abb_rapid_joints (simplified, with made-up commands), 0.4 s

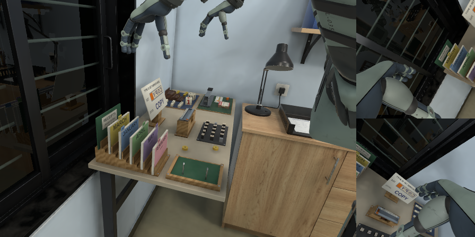R joints 151 30 63 101 72 -18 -22, 503 -154 1275, 0 0 -100, 100 0 0, 81, tips 13 -10 103, 18 89 104, 3 90 105, -11 90 102. L joints 155 45 55 108 70 -14 -30, 493 243 1245, 0 0 -100, -100 0 0, 81, tips 13 10 103, 18 -89 104, 3 -89 105, -11 -90 102. Torso joints 805. Base. Camera 171 663 1315, 44 -80 -40, -86 -51 8
T_ROB_R: MoveAbsJ [151.4,30.0,62.7,100.6,71.8,-17.9,-21.6], v10, fine, tool0;
T_ROB_R: g_MoveTo 80.6;
T_ROB_R: Set_thumb [12.5,-10.3,103.3];
T_ROB_R: Set_index [17.8,89.0,104.3];
T_ROB_R: Set_middle [3.3,89.6,105.3];
T_ROB_R: Set_ring [-10.6,89.9,102.2];
T_ROB_L: MoveAbsJ [154.6,44.6,55.4,108.2,70.3,-13.9,-30.0], v10, fine, tool0;
T_ROB_L: g_MoveTo 80.6;
T_ROB_L: Set_thumb [12.6,10.3,103.3];
T_ROB_L: Set_index [17.7,-89.0,104.3];
T_ROB_L: Set_middle [3.4,-89.5,105.3];
T_ROB_L: Set_ring [-10.6,-90.1,102.1];
Set_torso [805.3];
Set_base [0.0,0.0,0.0];

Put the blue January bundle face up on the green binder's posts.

T_ROB_R: MoveAbsJ [151.2,29.9,62.6,100.3,71.8,-17.8,-21.7], v200, fine, tool0;
T_ROB_L: MoveAbsJ [154.5,44.5,55.4,107.9,70.2,-13.9,-30.0], v300, fine, tool0;
Set_base [-19.9,-32.3,11.5];
